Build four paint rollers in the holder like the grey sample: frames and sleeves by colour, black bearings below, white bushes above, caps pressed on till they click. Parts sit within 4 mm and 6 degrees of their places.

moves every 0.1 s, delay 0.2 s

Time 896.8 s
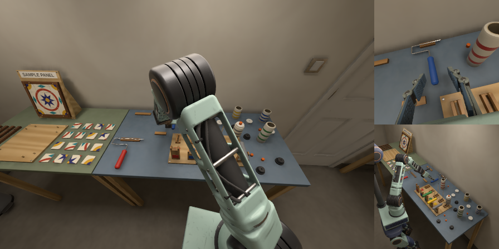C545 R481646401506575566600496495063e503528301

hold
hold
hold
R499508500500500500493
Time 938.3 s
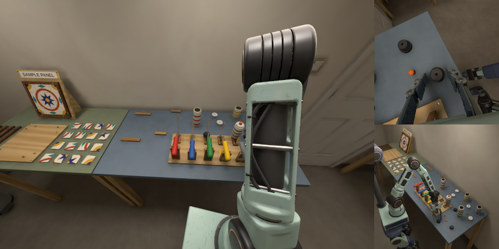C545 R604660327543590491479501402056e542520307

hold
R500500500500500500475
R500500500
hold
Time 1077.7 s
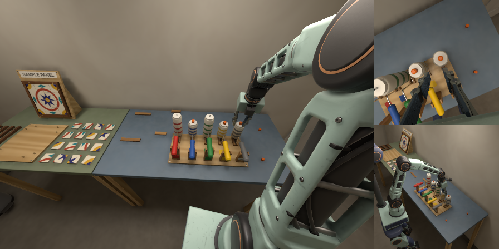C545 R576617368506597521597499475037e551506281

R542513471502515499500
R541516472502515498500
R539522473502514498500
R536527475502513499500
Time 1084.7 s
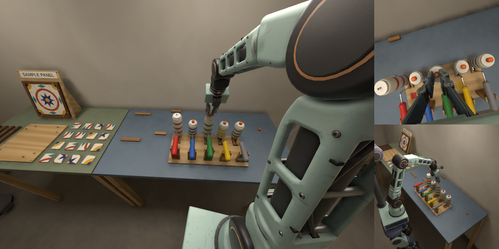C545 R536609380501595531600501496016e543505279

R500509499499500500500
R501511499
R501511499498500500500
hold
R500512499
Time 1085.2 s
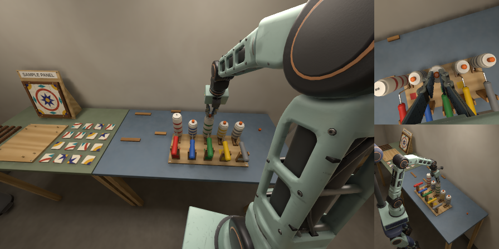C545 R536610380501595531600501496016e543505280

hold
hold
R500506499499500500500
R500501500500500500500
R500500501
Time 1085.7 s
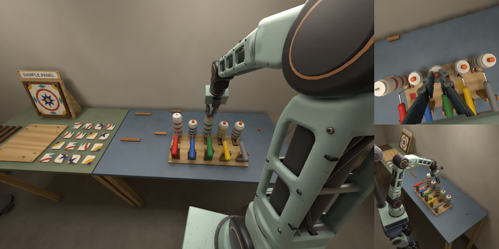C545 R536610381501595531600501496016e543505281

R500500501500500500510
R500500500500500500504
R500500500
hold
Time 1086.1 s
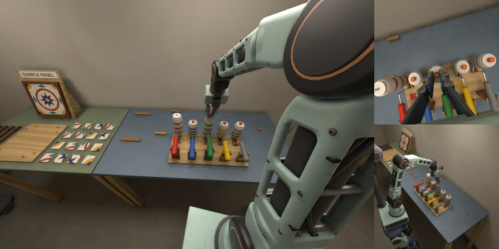C545 R536610380501595531600501496017e543505280

R500498500500500500517
R500490500
R501481501
R505480503500501500500
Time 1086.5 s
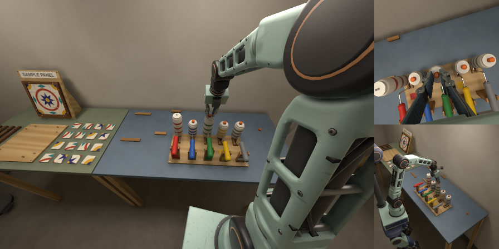C545 R536610380501595531600501496021e543505280

R511485506500502500500
R522495511500504500500
R532503515500505500500
R539510518500506500500
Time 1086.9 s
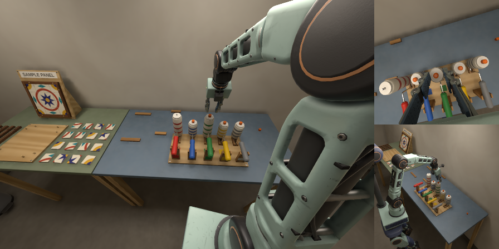C545 R538603382501595531600501495037e544504278

R544516519500507500500
R545520518500507500500
R544521516501507500504
R545522514501508499500
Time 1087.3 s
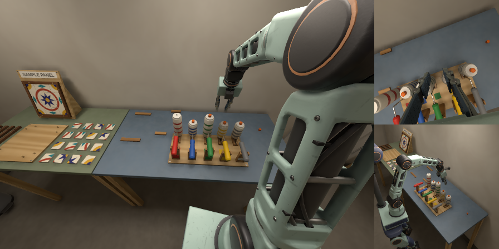C545 R554606389504595530599501486037e547507286

R544521512500507499504
R545523512500507500500
R544524510501507500500
R545524508501507499500
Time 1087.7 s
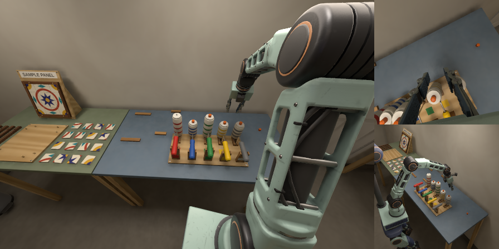C545 R573616396507595529597500475043e552513297

R544523507501507499504
R545524507500507500500
R545525505500506500500
R544525503501506500500
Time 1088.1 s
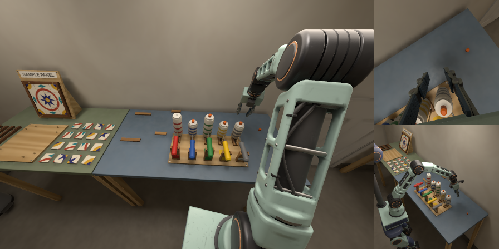C545 R590625400510595529594501466044e559520306

R545525502501507499500
R544525501501507499500
R543525500500506500500
R541525499500506500500
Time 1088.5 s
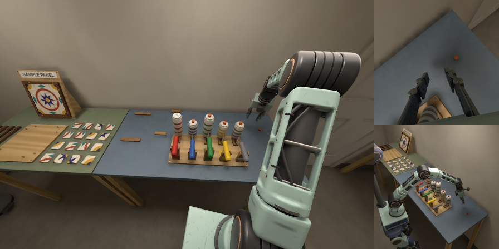C545 R613637402513595528590501456047e569530313

R536524498501505499500
R523519498501504499500
R513512499
R505506500
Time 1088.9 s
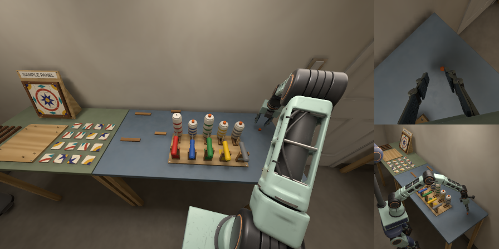C545 R630648402515595526586501448047e578540318

hold
hold
hold
R501510500500500500493
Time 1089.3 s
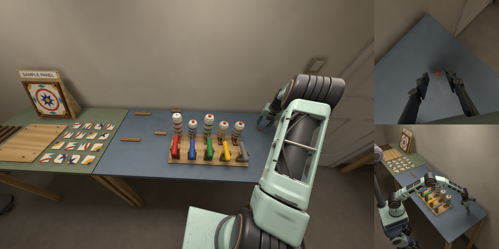C545 R634652402516595527585501447047e580542319

R501521500500501500489
R501525501
R500520501500500500500
R500511500
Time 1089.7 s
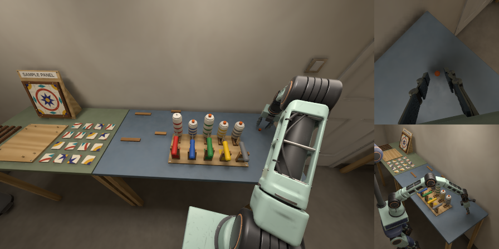C545 R634656402516595526584501446039e581545320

R500504500
hold
R499500499500500500493
hold
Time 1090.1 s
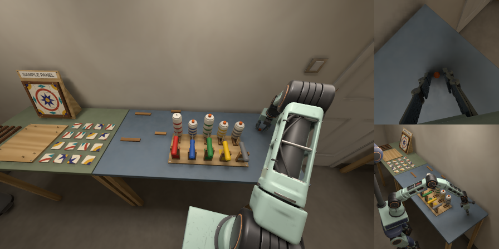C545 R634662402516595527584501446036e582548321

hold
hold
R501500500500500500472
hold
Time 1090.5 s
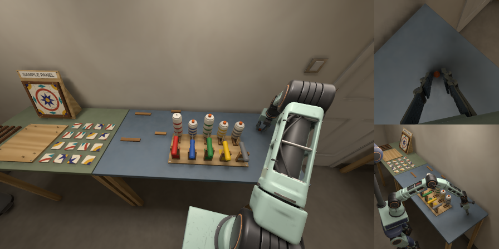C545 R634662402516595527584501446029e582547321

R500500500
hold
hold
hold
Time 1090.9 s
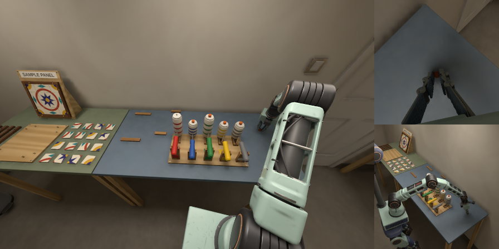C545 R634662402516595527584501446017e582548321

hold
hold
R499488500
R497474501
R492462501500499500500
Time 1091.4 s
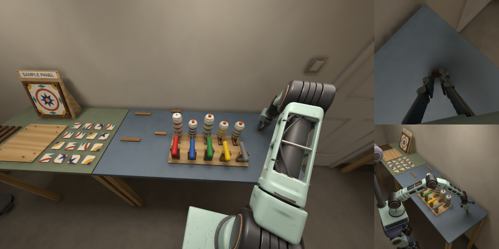C545 R634662402516595527584501446016e582547321

R487457501500498500500
R480456501499497500500
R473460502499496500500
R466462503499494500500
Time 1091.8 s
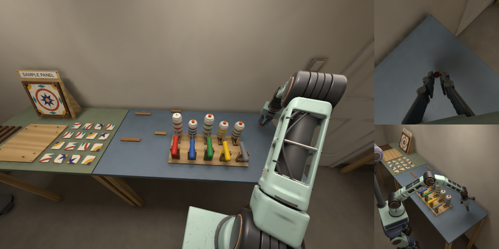C545 R631649402516595527585501447016e578539317

R461466502500494500500
R457470502500494501500
R453474501499493501500
R452478500499492500500
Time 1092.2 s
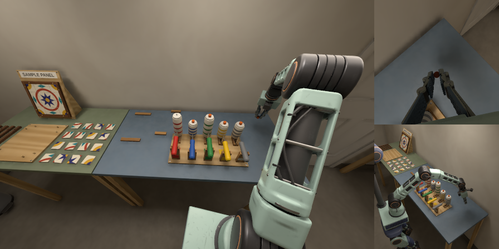C545 R617630403514595528589500454016e569528311

R451481500500492500500
R449484499500493500500
R448486499500492501500
R447487498500492501500
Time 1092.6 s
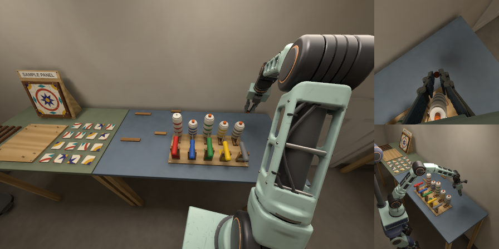C545 R596620402511595529593500464016e560520305

R448489496499492500500
R448492495499492500500
R447493495500492501500
R448493494500492501500
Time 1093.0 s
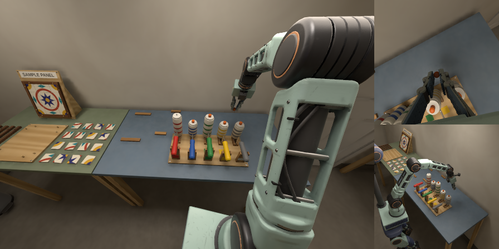C545 R573614401508595530597500475016e552515300

R449494493500492500500
R449494492500492500500
R448494491499492501500
R447494490499491501500
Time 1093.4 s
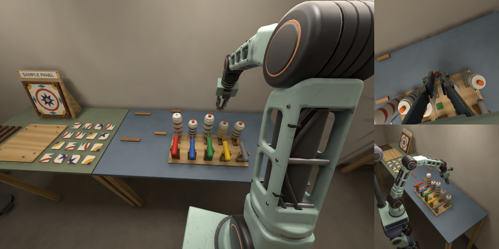C545 R550611398504595531599500487016e545512294

R447495490500491500500
R447494489500492500500
R449493488500492500500
R449494487500492501500
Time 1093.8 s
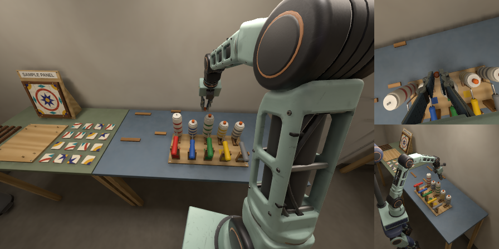C545 R530609394500595531600501499016e540510290

R449494486500492501500
R453494486500493500500
R456494487499493500500
R468496490499495501500
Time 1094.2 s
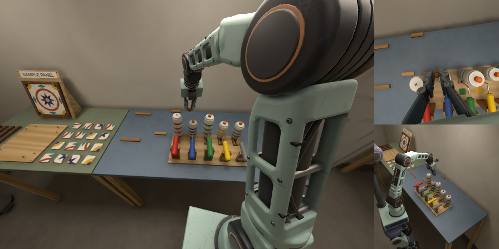C545 R507607388496595531599501510016e535509288

R482499494500497501500
R492499497
hold
hold
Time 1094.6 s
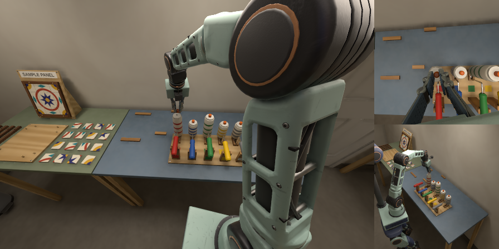C545 R490604382493595530598501519016e532509287

hold
R500505500
R499510500500499499500
R499512500
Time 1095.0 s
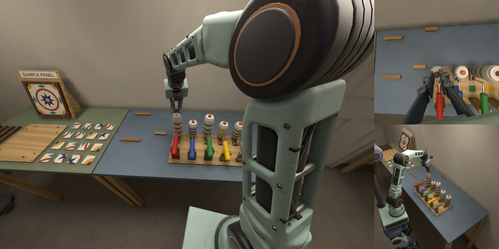C545 R490604382493595530598501520016e532509286

R500509500
R500505500
hold
hold
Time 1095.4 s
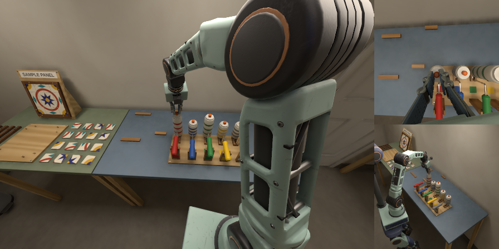C545 R490609382494595530598500521016e531509288

hold
R501505500
R502509499
R502511499499500500500
R502512498
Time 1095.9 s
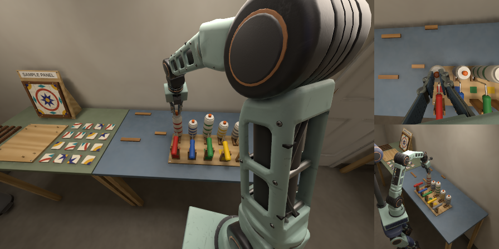C545 R490610382493595530598500521016e531510288

R501513499
hold
hold
R500507500499500499500
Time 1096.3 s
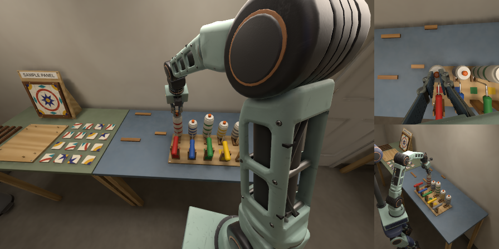C545 R490610383493595531598501521016e531510289

R500502501500500500500
R500500501
R500500501500500500510
R500500501500500500504
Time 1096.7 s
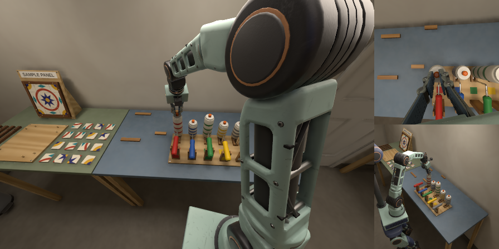C545 R490610382493595531598501521016e531509288

hold
R500500500
R499498500500500500517
R499489500
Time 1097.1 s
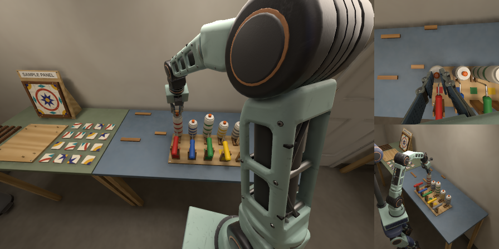C545 R490610382493595531598501521020e531509288

R500478499500500500521
R501469494497502499500
R500465490494504499540
R499466485491506499540
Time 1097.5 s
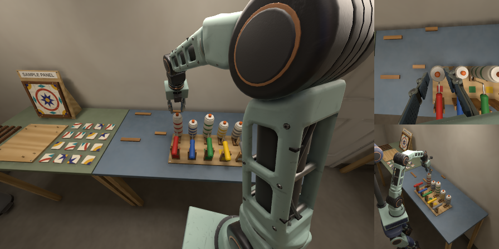C545 R490604382493595530598501520044e532509286

R500470482490508499540
R500477484492507499540
R500486490494504499535
R500494496
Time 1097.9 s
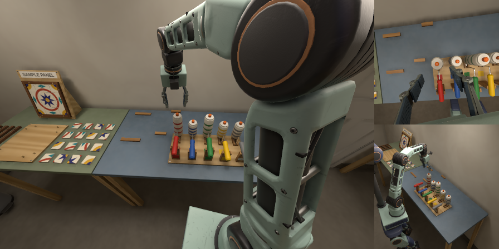C545 R490590375497598519599501511082e532508284

hold
hold
hold
R500500500
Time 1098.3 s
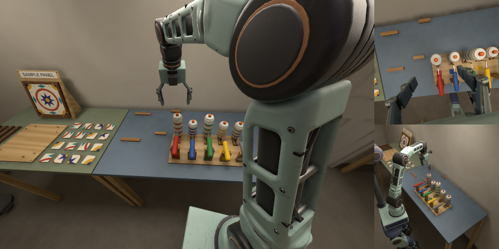C545 R490587373498599515600501509110e531508285

hold
hold
hold
hold
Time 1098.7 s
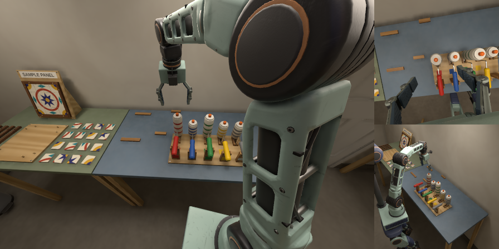C545 R490587373498599515600501509110e531508285

hold
hold
hold
hold
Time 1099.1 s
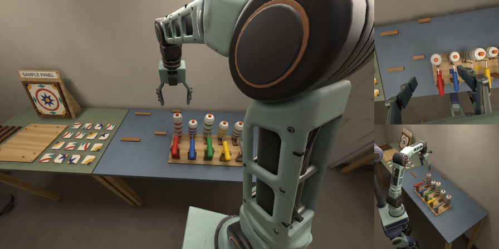C545 R490587373498599515600501509110e531508285

done
